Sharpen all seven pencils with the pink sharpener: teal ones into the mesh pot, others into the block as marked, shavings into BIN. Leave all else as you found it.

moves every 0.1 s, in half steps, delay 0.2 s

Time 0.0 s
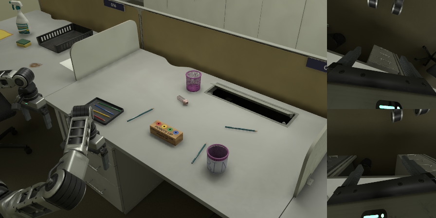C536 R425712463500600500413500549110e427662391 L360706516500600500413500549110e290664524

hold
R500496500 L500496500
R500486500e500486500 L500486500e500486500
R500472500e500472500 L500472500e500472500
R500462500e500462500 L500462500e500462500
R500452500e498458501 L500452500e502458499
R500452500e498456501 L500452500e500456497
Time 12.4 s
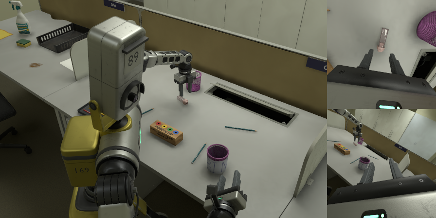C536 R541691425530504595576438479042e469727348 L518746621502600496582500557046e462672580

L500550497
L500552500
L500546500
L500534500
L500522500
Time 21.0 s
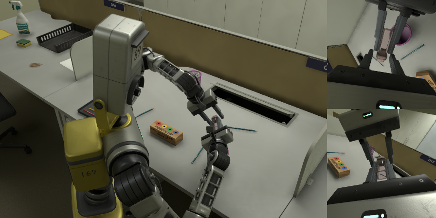C536 R539705512505500600582443496021e505737401 L542707516558582497418558504046e467666576

B500500578
B500500578
B500500577
B500500574
B500500570
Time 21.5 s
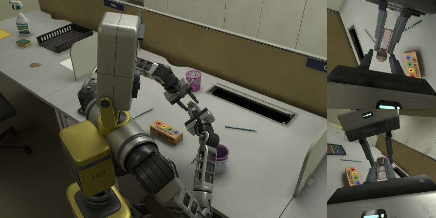C536 R517704538475500597579443520021e516737422 L517707542556582515421558479046e429666577

B500500565
B500500559
B500500551
B500500543
B500500535
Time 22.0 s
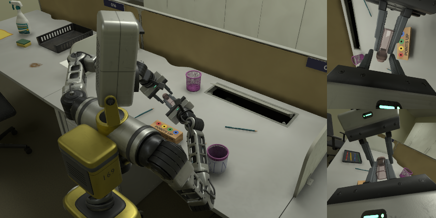C536 R491704554450500587571443541021e521737442 L491707559550582529429558459046e396666569

R502500499 L502500499 B500500527
B500500517
R502500499 L502500499500502500500
hold
hold
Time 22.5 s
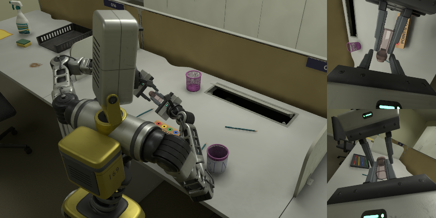C536 R478704559440500580566443549021e522737451 L477707563546582535435558451046e382666562

hold
hold
R498500501510500490500 L492498510
R497498502523500477500 L481498521
R493496505540500460500 L467500530498500501500
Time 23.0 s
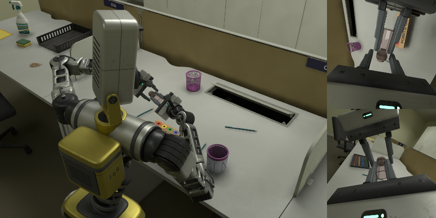C536 R478704559440499580565442548021e522737451 L477707564546582534434558451046e382666562

R492496506555502446500 L456506535497498502500
R492496506562506439500 L438524536493494507500
R493496507564510438500e510494503 L422542535488492514494
R493496507559512441500 L409554534483490517500
R492496506551514447500 L400560536481490518500
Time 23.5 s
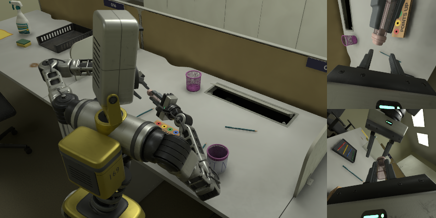C536 R476703560440489579530405510021e527735451 L464711572542585532434553447046e371668557

R493496505538510461500 L396560536482490520500
R497498502523506477500 L398560535482488520500
R501500502509504489500 L398560535482488520500
R500500500 L398560535482490520500
L398560535482490520500
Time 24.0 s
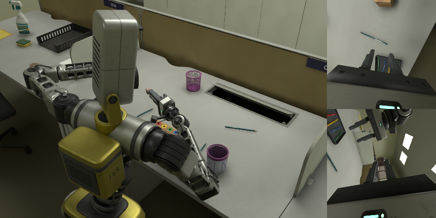C536 R475703561442482579494404473021e527735452 L436727582523595519433530433040e356671548

L399560537482488520500
L404556533484488519500
L413548529486490515500
L439534521491494511500
L468520513494496509500e505498507
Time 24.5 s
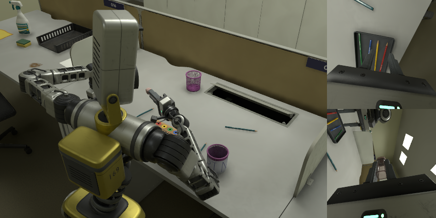C536 R475703561442482580493404473021e527735452 L408743591505600504437506423040e352673544

L487508506e505492507
L497500502e500496500
hold
hold
hold
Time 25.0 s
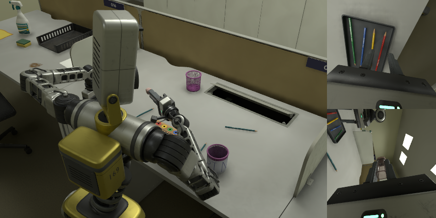C536 R475703561442482580493404473021e527735452 L401747594500600500439500421040e352673545

L500508497500502500472
L501520494
L501536494
L500546497
L500548500
L501544502
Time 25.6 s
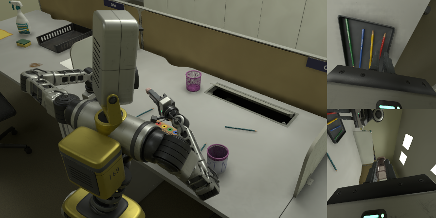C536 R475703561442482580493404473021e527735452 L402752593500600500438500422012e353674545

L500530500
L500514500
L500504500
hold
L500502500500500500488
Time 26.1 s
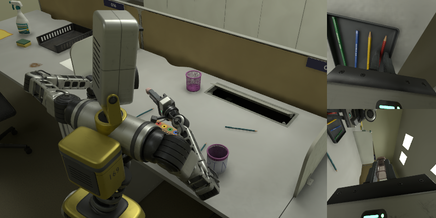C536 R475703561442482580493404473021e527735452 L402761593500600500438500422012e355676547

hold
hold
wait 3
R511496492493494500500 L500490500
R528492480486484500500 L500474500
R552498459474472501500 L503454500
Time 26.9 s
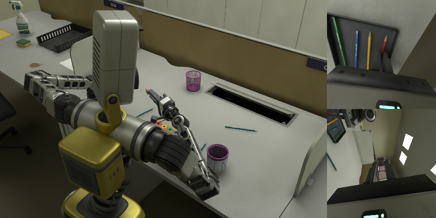C536 R475703561442482580493404473021e527735452 L402761593500600500438500421006e355676547

R565510440466462504500 L508442497
R561520440471464503500 L528442488502500499500
R545526453481474504500 L552450476503498498500
R525520473490486502500 L572448467505498497500
R510510490497494502500 L587442461504498495500
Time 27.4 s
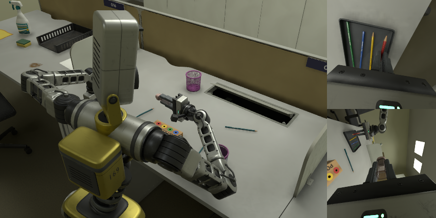C536 R488704550424498564498400495021e542727447 L405749592500600501438501422006e353674545

R502502499 L595438458504498495500e530484528
L597440457505500497500e542484532
L597440457505500497500e549488534
L595440458505498494500e556488534
L595440458505498494500e561484535
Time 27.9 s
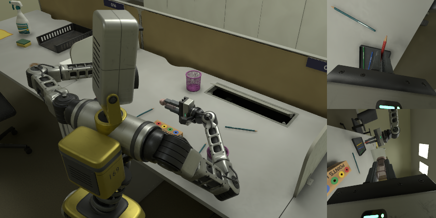C536 R491707546419499559500400500021e543727445 L428733581504600506439507421006e360671551

L595440458504498495500e573476534
L595440458505498497500
L591440458507500495500
L577450463504500495500
L561466469502498496500
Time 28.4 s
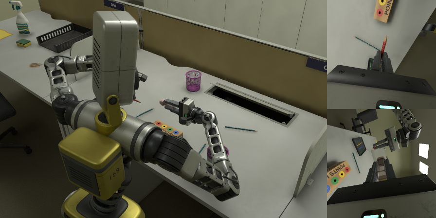C536 R491707546419500559500400500021e543728445 L455716570508599511441514420006e379665561

L546482475
L532494480
L518500487
L508502494
L503502498
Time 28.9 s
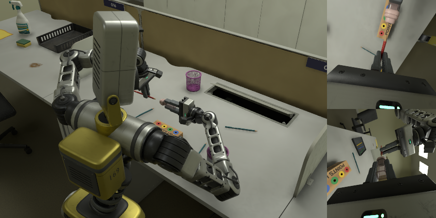C536 R491707546419500559500400500021e543727445 L471708561510599514442517420006e394661564

L502500499
hold
hold
hold
R500500500509500491500 L503500498
R500500500515500487500 L510500493
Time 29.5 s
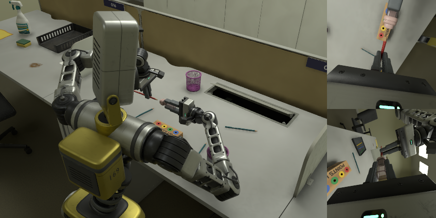C536 R491707546419500559500400500021e543727445 L472708561510599514442517420006e396661564

R500500500513500491500 L520500486
R500500500507500495500 L525500483
L528500480
L526500482
L523500484
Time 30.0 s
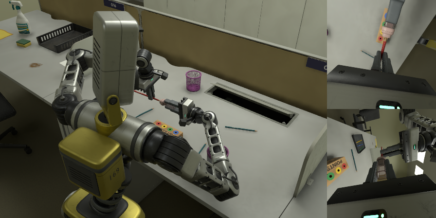C536 R491707546419500559493401491021e542728445 L477708557510599514442517420006e400661564

L517500486
L510500490
R500500500497500502500 L507500495
R498500501480500514500 L505500497
R498500501460500530500
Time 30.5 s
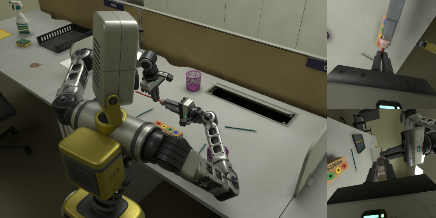C536 R492707546419500559493401491021e542728445 L481708554510598514442517420006e406660564

R497500502437500546500
R497500502418500560500
R497498502411500568500
R497500502409500569500
R497500502409500569500
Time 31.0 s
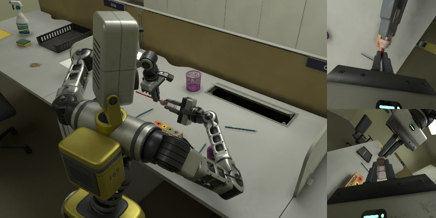C536 R492707546419500559531415543021e546725445 L481708554510599514442517420006e406660564

R497500502409500569500
R497498502408500567500
R497498502408500567500e526464502
R497500502409500569500
R497500502409500569500
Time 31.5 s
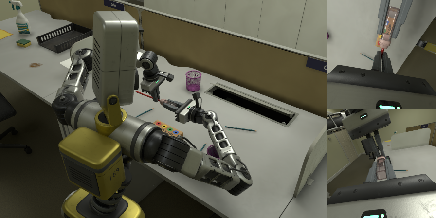C536 R492707546419500559559506581021e552719445 L481708554510599514442517420005e407660564

R498500504408500567500
R498500504408500567500
R497500502409502569500
R498500501409502569500
R498500501409500569500
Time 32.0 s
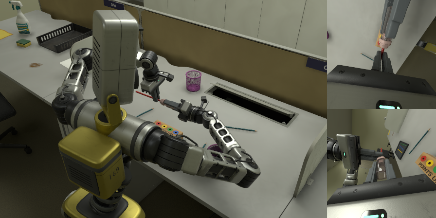C536 R492707547419500559525591534021e558710445 L481708554510599514442517420005e406660565

R497500502408500567500
R497500502408500567500
R497500502409500569500
R497502502409500569500
R497500502408500567500e512460514
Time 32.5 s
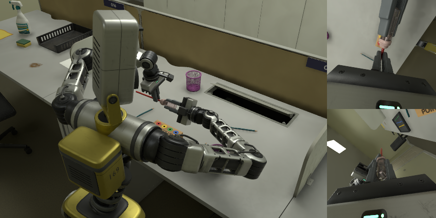C536 R492707546419500559465580451021e562701447 L481708554510599514442517420005e407660565

R498500501408500567500
R497500500408500567500
R497500502408500567500
R497500502412500567500
R497500502428502553500
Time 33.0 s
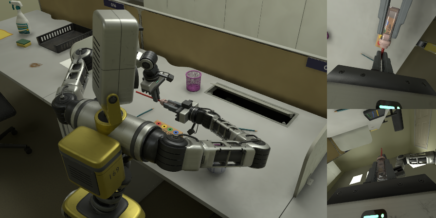C536 R492707546419500559442485420021e565692449 L482708554510599514442517420005e407660565

R497500500450500537500
R502500499490500507500
R503500498530500477500
R505500497561500455500 L502500499
R505502497581500441500
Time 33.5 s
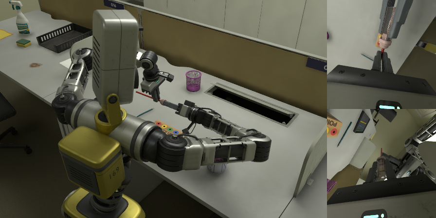C536 R492707546419500559453440435021e566687451 L482708554510599514442517420005e407660565

R503502498589500435500
R501500502590500434500
R501500502588500433500
R500500500588502433500
R500500500590502434500
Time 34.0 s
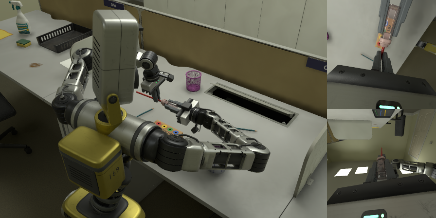C536 R493707546419500559445534424021e565695448 L482708554510599514442517420005e407660565

R500498500590500434500
R501498502588500433500
R501500502588500433500
R500500500590500434500e487528495
R500498500590500434500
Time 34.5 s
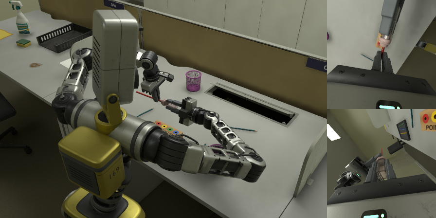C536 R493707546419500559491599487021e562703445 L482708554510599514442517420005e407660565

R500498500589500432500
R500500500589500432500
R497500500590500434500
R499500498589500435500
R499498498589500435500
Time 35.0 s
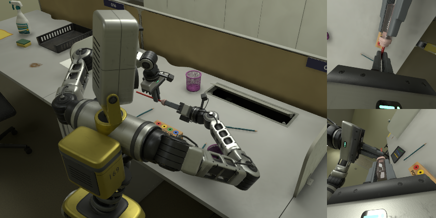C536 R493707546419500559547560564021e557711444 L482708554510598514442517420005e407660565

R499500498590500434500
R498500501589500432500
R498500501589500432500
R499500498590500434500
R499500498590500434500e478520501
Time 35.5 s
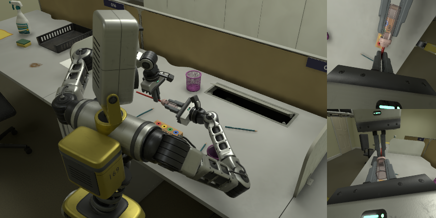C536 R493707546419500559554459574021e550720443 L482708554510599514442517420005e407660565

R497500502589500432500
R495502503586500435500
R493502505571500448500
R493500505550500463500
R495500503527500479500
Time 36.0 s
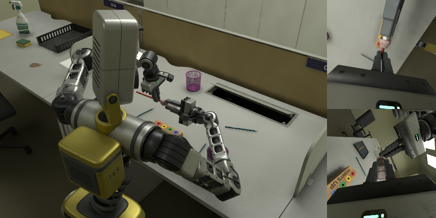C536 R492707546419500559506401508021e543726444 L482708554510599514442517420005e407660565

hold
hold
R497500502482500515500
R497500502459500532500
R497498502434500549500
